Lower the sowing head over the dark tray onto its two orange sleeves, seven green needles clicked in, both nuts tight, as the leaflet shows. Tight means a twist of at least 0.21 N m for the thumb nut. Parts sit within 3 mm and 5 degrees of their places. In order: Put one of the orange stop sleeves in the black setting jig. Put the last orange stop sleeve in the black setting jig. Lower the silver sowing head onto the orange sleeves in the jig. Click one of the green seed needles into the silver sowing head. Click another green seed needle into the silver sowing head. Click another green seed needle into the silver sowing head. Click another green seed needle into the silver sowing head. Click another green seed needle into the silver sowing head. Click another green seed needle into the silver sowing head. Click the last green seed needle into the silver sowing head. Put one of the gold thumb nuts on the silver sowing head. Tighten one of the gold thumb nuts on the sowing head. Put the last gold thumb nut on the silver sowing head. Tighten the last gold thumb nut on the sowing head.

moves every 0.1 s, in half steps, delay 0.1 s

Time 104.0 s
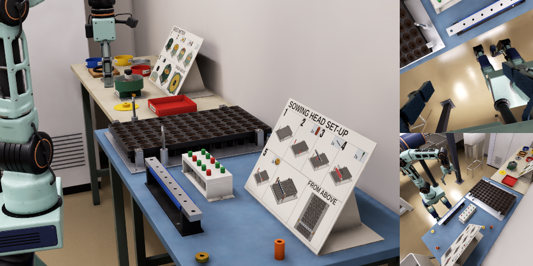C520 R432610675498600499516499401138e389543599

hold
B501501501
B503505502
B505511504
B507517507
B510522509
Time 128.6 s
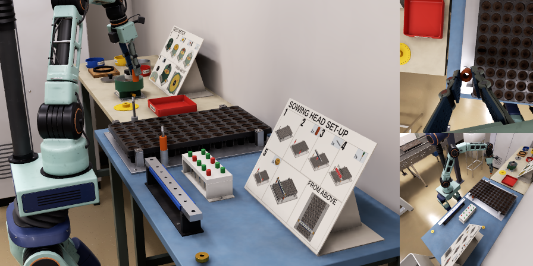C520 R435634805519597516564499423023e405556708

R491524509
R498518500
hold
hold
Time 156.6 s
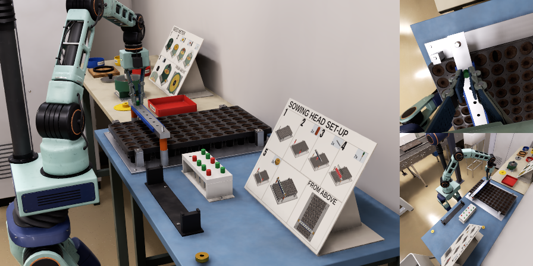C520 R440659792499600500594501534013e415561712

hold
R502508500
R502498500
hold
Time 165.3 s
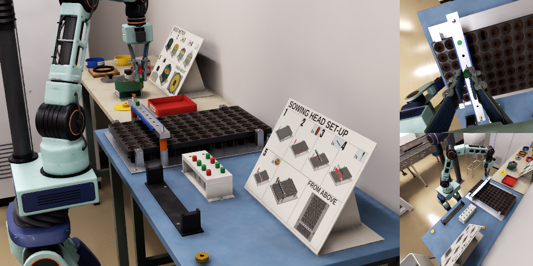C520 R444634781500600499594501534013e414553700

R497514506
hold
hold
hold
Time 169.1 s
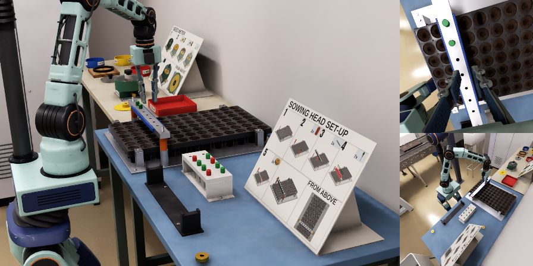C520 R454650765500600500594500534027e416550691

R557510412
R557510412
R557512412
R555512414
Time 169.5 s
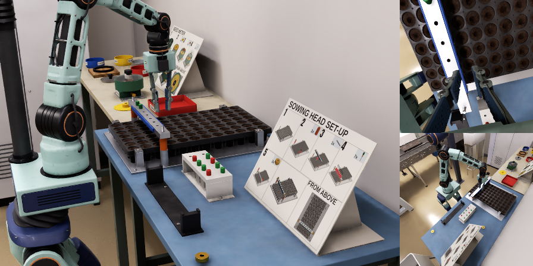C520 R468652743499600501594500534027e416547681

R557512412
R557510410
R557512410
R557512412498500500500
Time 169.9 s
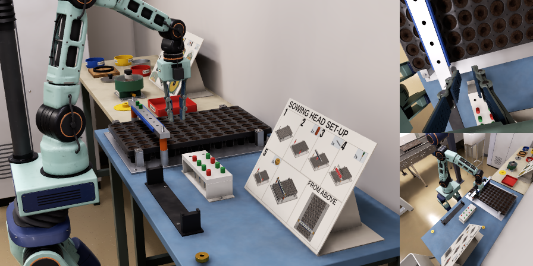C520 R479654726499600501594501534027e416546677

R557514412
R557516412e520504500
R555518416
R552520420
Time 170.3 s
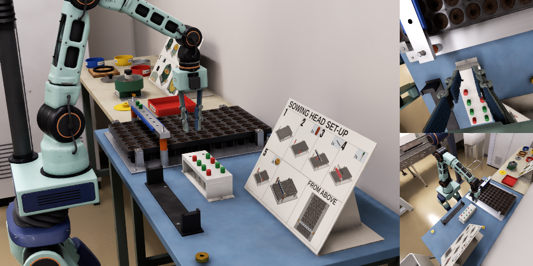C520 R493658704499600500594501534027e422547675

R545524431
R532524452
R517522474
R505512491
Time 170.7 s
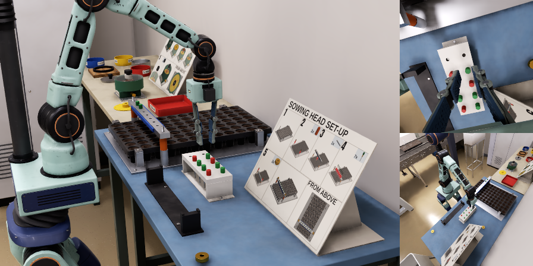C520 R501663692499600500594501534027e427548675

hold
hold
R500498500
hold
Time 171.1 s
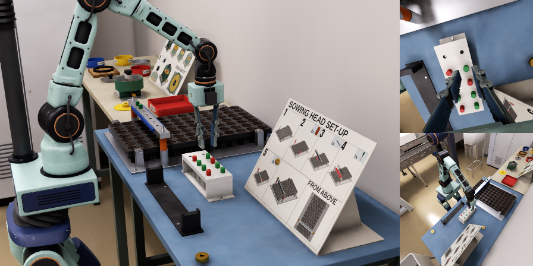C520 R502664691499600500594501534027e428549675

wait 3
R500506500
R500516500
R500530500500500502500
R500538500
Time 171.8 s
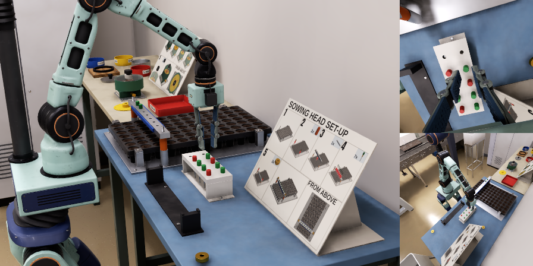C520 R502667691499600500594501534027e430550676

R500532500
R500522500
hold
R500502500
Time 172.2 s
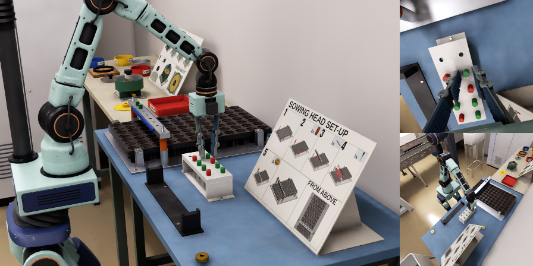C520 R502673691498600500594502534027e432551677

hold
hold
R500500500500500500473
hold
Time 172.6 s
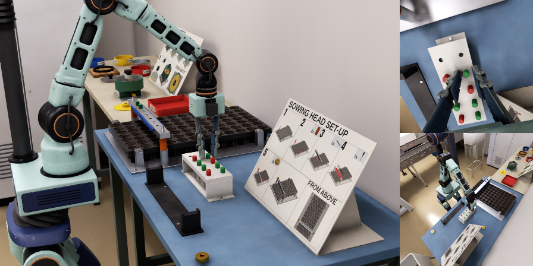C520 R502673691499600500594501534026e432551677

hold
hold
hold
hold
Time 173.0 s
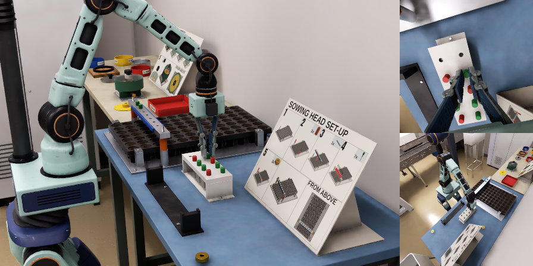C520 R502673691499600500594501534013e432551677

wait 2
R500486500
R500470500
R500450500
R500436500
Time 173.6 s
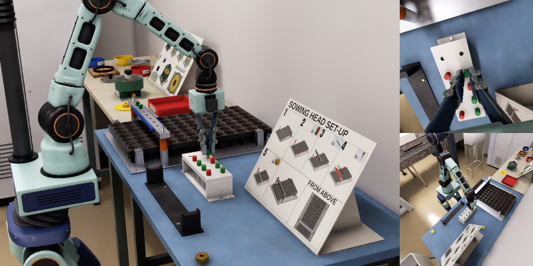C520 R502666691499600500594501534013e429549676

R496430503
R493434509
R478442532
R463452556
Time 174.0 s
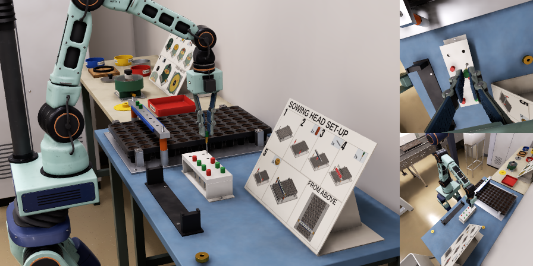C520 R500652694499600500594501534013e422547673

R451462573
R446468578
R444472584
R443476586
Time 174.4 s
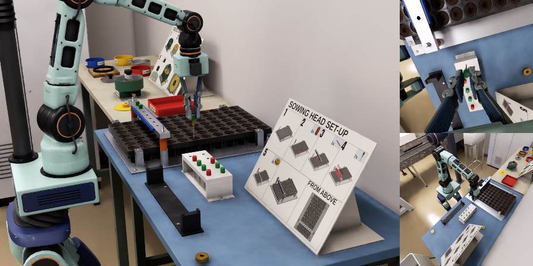C520 R488644711499600499594501534013e415545672

R444480584
R441480586
R444482584
R443482586
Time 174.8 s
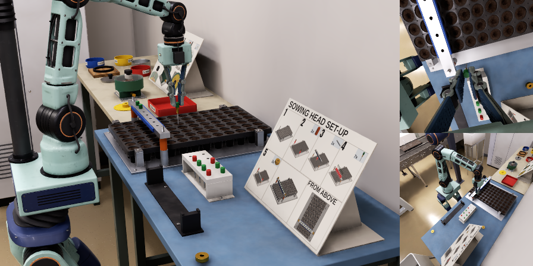C520 R477640727499600499594501534013e413545673

R443482586
R441480586
R441480586
R441482588
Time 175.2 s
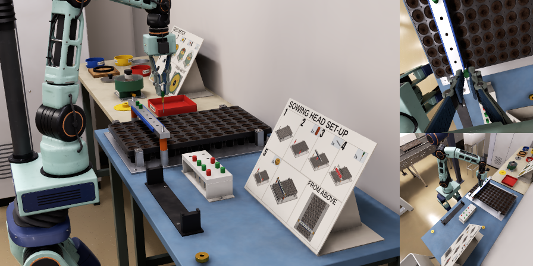C520 R463635748499600499594501534013e413546679

R443486588
R444490582e499512542
R449496574
R458504563
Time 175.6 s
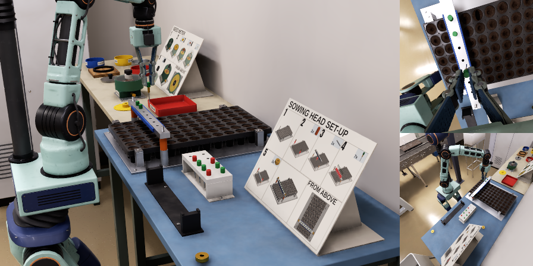C520 R452633765499600499594502534013e413548687

R475514539
R488522517
R498514504
hold
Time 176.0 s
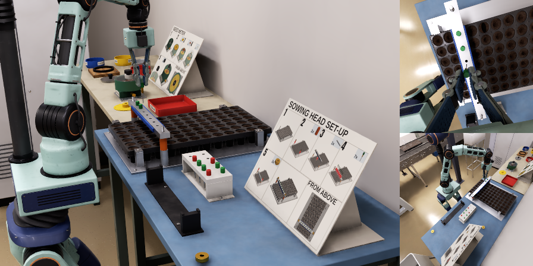C520 R447636772499600499594502534013e414550693

hold
R500514500
R500532500
R500548500
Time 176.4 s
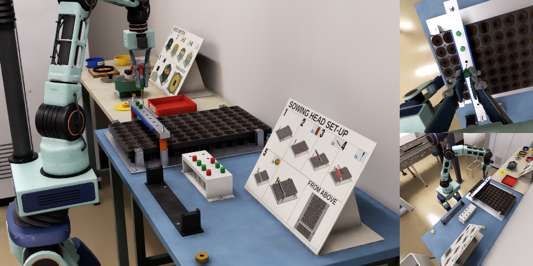C520 R447640772498600499594502534013e414550693

R500558500
R502560500
R502556500
R500542500
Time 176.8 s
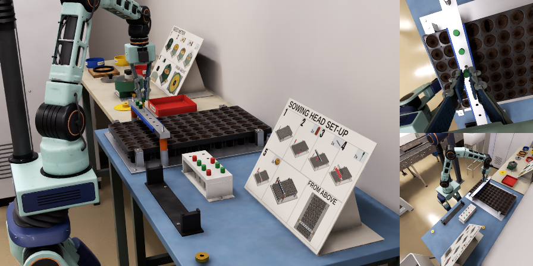C520 R447651772498600499594502534013e415551695

R500528500
R500524500
R500524500
R500522500
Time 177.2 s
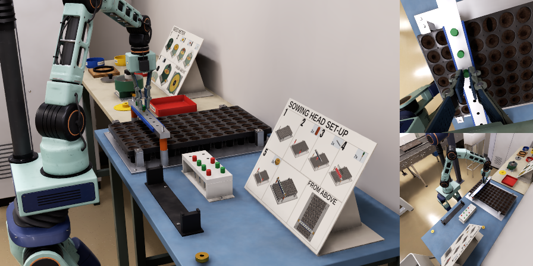C520 R447658772498600499594502534013e417553698

R500520500
hold
hold
R500506500
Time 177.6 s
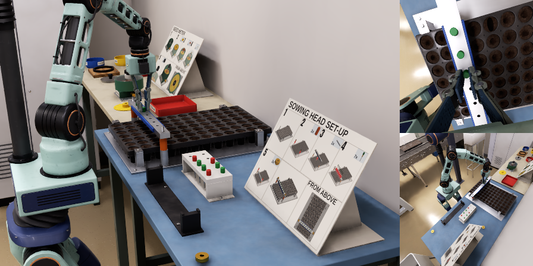C520 R447659772499600500594501534013e417553698

R500496500
R500494500
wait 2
R500500500
hold
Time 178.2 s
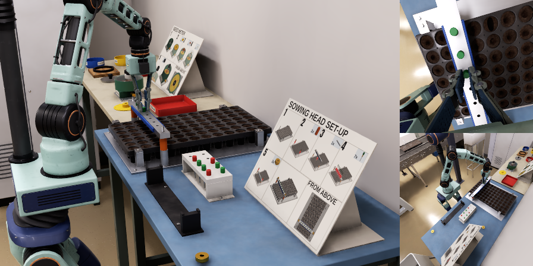C520 R447659772498600499594502534013e417553698

hold
hold
R500500500500500500514
hold
hold
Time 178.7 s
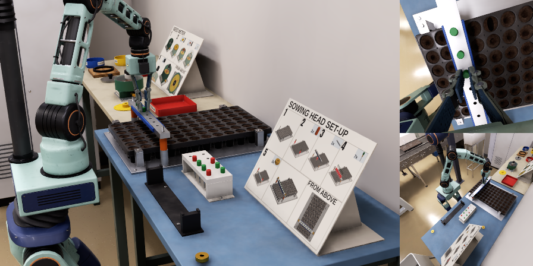C520 R447659772499600499594501534021e417553698

hold
hold
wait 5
R500484500
R502468498
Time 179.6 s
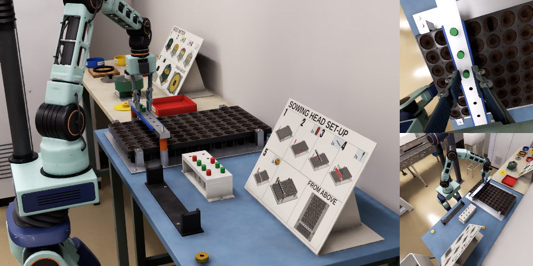C520 R447659772499600499594502534027e416552697

R512460485
R522462470
R540472448
R555488428
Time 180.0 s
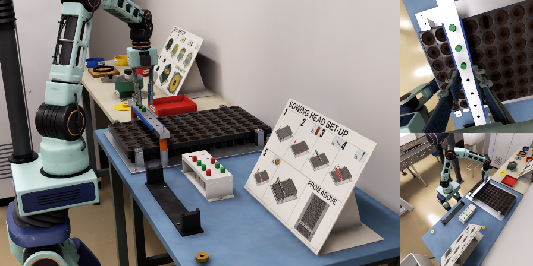C520 R449651769499600500594501534027e416551694

R562498419
R564504417
R562508419
R562512417
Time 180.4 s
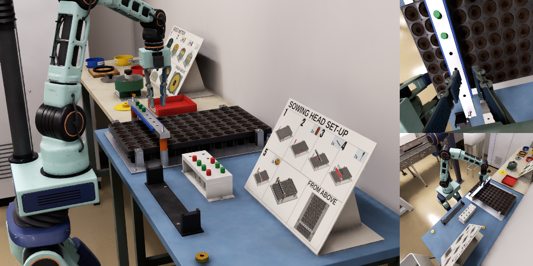C520 R462650752498600500594501534027e416548685

R559512414
R553512410
R549510409
R546510407
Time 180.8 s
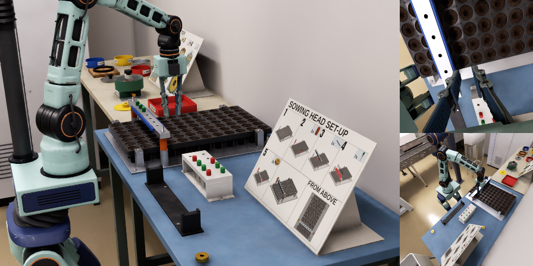C520 R475653733498600500594502534027e416546678

R540512406498502498500
R536510404
R532510401
R532512401
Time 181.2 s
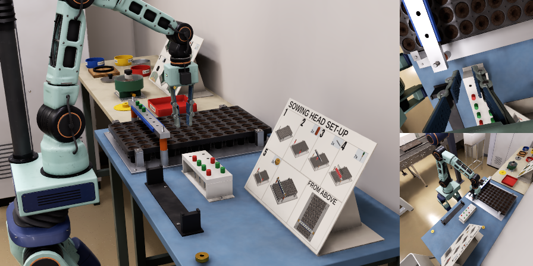C520 R485655710499600500594501533027e416545672

R532514401
R530516403
R527520409
R524524422
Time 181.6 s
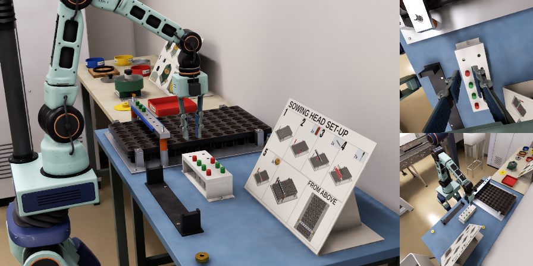C520 R492658688499600501594501533027e418545669

R516524448
R510522471
R503512488
hold
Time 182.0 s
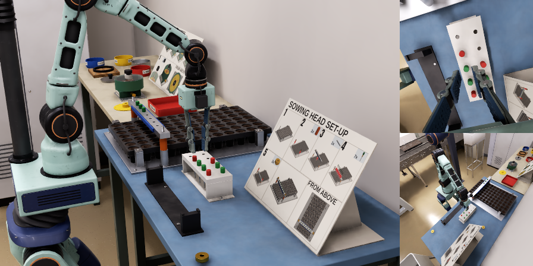C520 R495663678499600500594501533027e421546668

hold
hold
hold
R500510500500498500500
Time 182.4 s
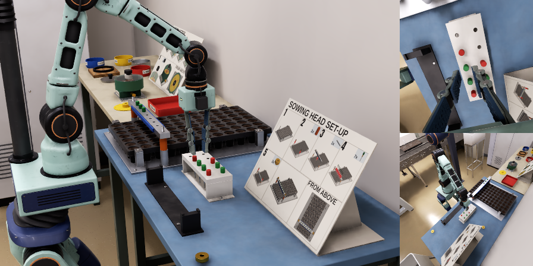C520 R495663677499600500594501533027e421546669

R500520500
R500530502
R500538502
R500534500
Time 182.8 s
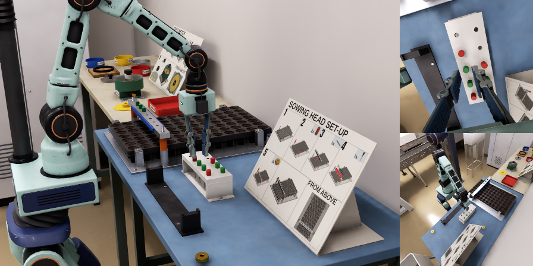C520 R495667678499600500594501534027e423547669

R500522500
R500510500
R500504500
hold
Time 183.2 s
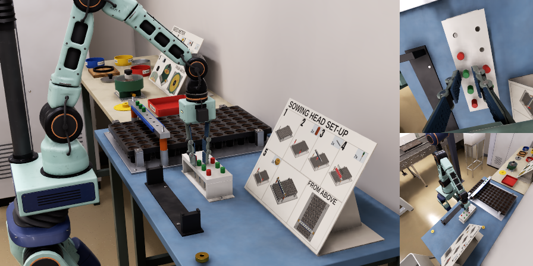C520 R495673678499600500594501534027e426548670

hold
R498500500502500500473
hold
hold
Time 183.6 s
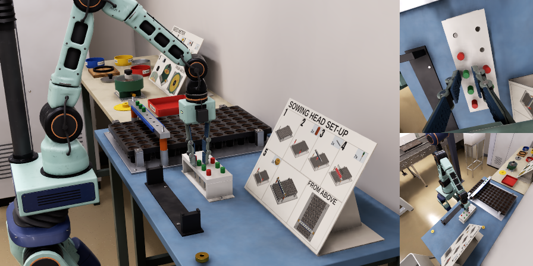C520 R495673678499600501594501534024e426548670

hold
hold
hold
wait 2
R500486500
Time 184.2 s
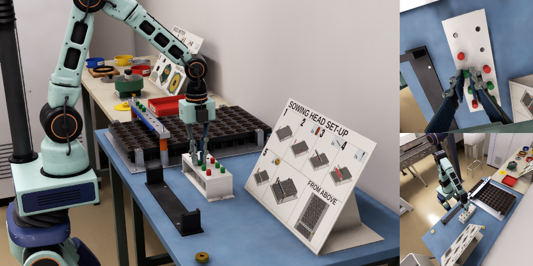C520 R495673678499600501594500534013e426548670

R500470500
R500452500
R500438500
R498430502
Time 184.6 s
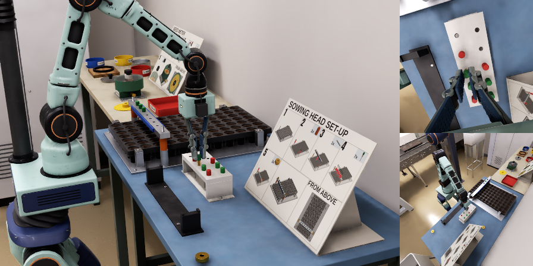C520 R495667678499600501594500534013e423547669

R495434509
R484444530
R471452555
R461460574
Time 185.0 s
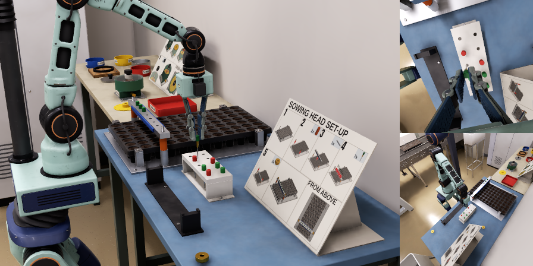C520 R492651682500600501594500534013e413544666

R456466583
R455474585
R455476589
R455478589
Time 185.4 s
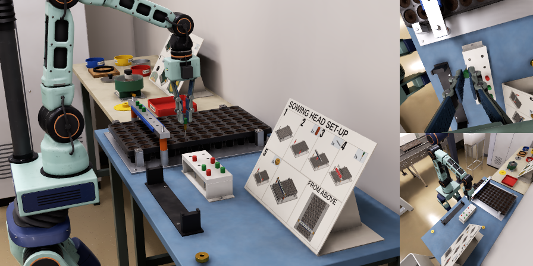C520 R483644701500600500594500534013e407544666

R453480591
R453482589
R453480589
R455480587
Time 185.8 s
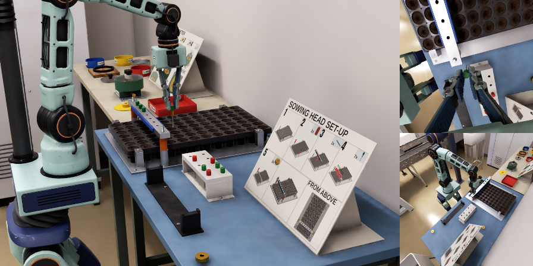C520 R474640718500600500594500534013e406544667

R453480589
R453482589
R453484589
R455486589
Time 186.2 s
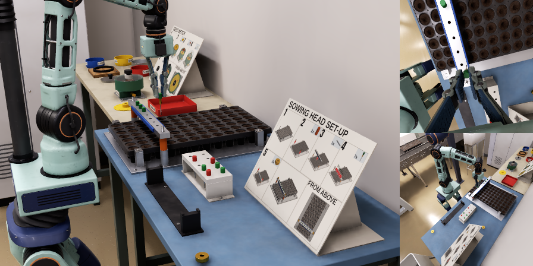C520 R463635738499600500594501534013e409544672

R455490587
R458496580e511510544
R466504564
R479514540
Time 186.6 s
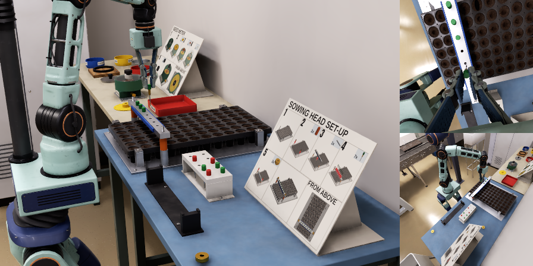C520 R453633757499600499594501534013e412546681

R492520515
R498514504
hold
hold
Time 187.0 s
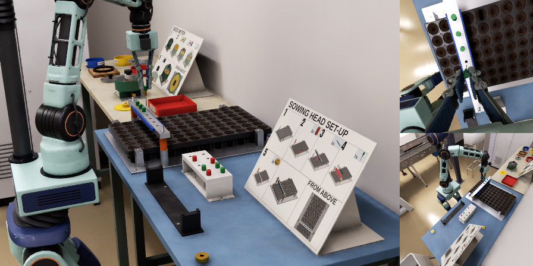C520 R450636762499600500594501534013e413547684

hold
R500514500
R500532500
R500548500
R500556502
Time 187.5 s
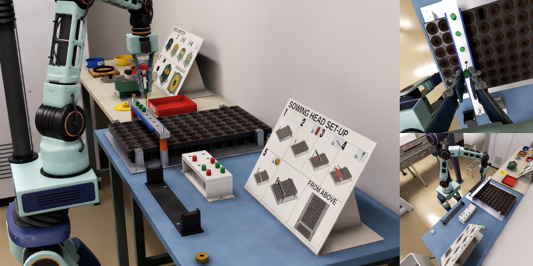C520 R450641762499600500594501534013e414548686

R500560502
R500556500
R500542500
R500528500
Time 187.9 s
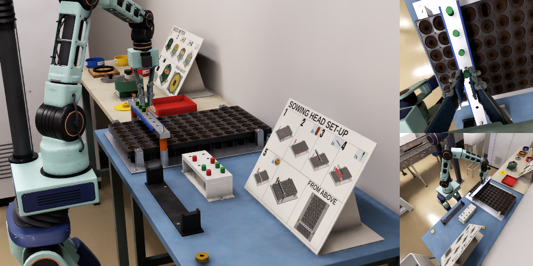C520 R450654762499600500594501534013e416549689

R500526500
R500522500
R500520500
R500518500
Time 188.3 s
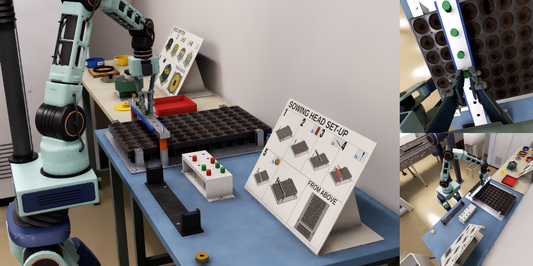C520 R450659762499600500594501534013e417550690

R500520500
hold
R500506502
R500496500
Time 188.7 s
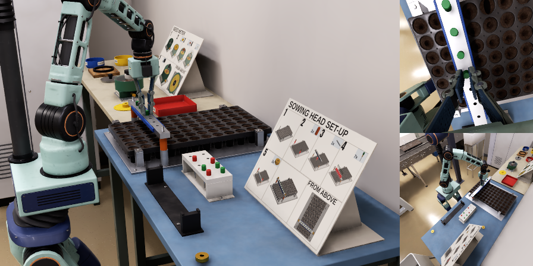C520 R450659762499600501594500534013e417550690

R500494500
hold
hold
R500500500
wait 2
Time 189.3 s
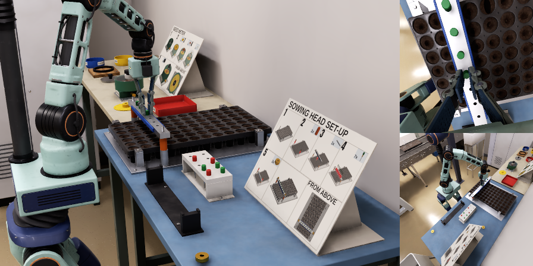C520 R450659762499600500594501534013e417550690

hold
R500500498500500500514
hold
hold
hold
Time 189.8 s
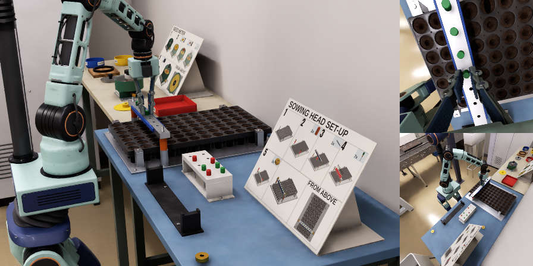C520 R450659762499600500594501534026e417550690

hold
hold
R500484502
R502466500
R512460487
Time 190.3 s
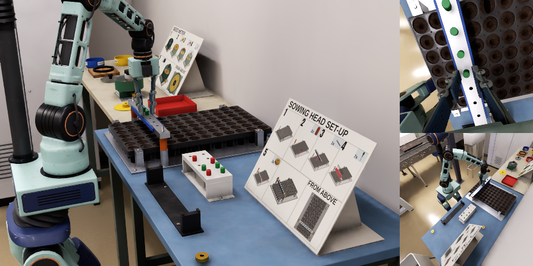C520 R450657762499600500594501534027e416549689

R524462471
R541472447498500500500
R553486430
R562498423
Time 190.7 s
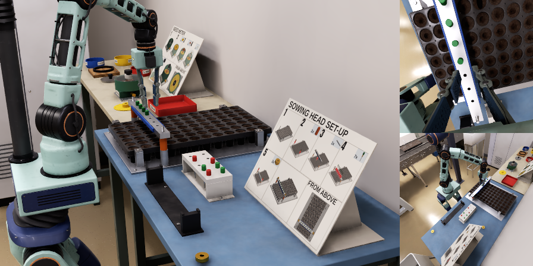C520 R455650756500600500594500534027e415547684

R564504417
R562508417
R560510417
R559512414
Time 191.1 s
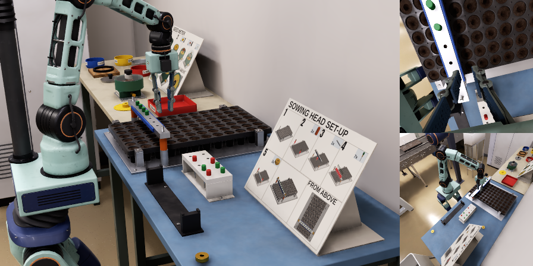C520 R471651736499600500594501534027e415546676

R555512414
R549512411
R545510409
R542510404
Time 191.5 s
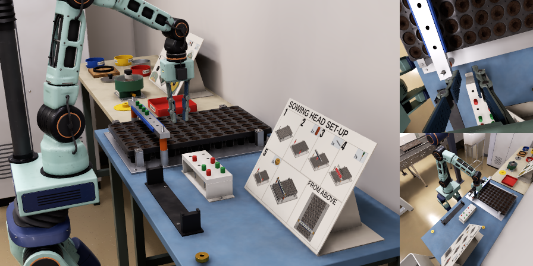C520 R482653716499600500594501534027e416545672

R538510402
R532512405
R530512403
R528514401498500500500
